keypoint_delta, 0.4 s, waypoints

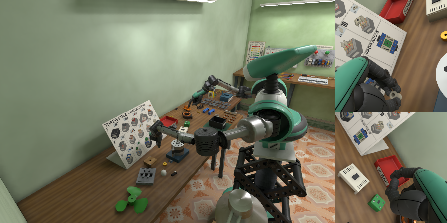R 198 579 1239, 0 100 1, -99 0 12, 0, tips 33 78 94, 29 110 121, 5 40 64, -10 37 58, -22 37 55. L -83 705 949, 1 100 1, 19 0 -98, 6, tips 15 -35 124, 24 -54 126, 7 -57 125, -10 -43 56, -22 -42 51. Base. Camera 1578, -2 44 90, 100 4 0

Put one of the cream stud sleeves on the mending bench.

R500500500t500500500i500500500m500500500r500500500l500500500 L500540500498500506501500494t501491498i499506498m500504498r500500500l500500500 B500500500
